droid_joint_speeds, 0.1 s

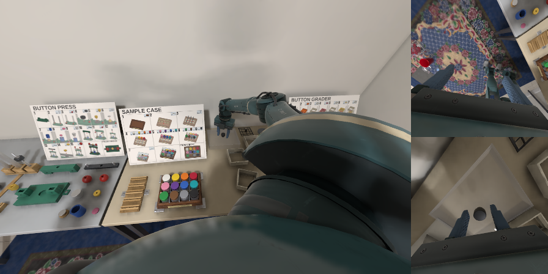R joints 65 59 -94 43 -80 64 -128, 461 -584 832, -1 0 -100, -94 -34 0, 48. L joints -26 115 32 117 111 -83 38, 373 338 1128, 0 0 -100, 0 -100 0, 110. Torso joints 471. Base. Head -45 43. Camera 88 -58 1405, 52 -52 -68, -71 -71 0

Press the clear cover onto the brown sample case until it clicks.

[0.00, 0.00, 0.00, 0.00, 0.00, 0.00, 0.00, 0.93, 0.00, 0.00, 0.00, 0.00, 0.00, 0.00, 0.00, 0.00, 0.000, 0.000, 0.000, 0.00, 0.00, 0.00]
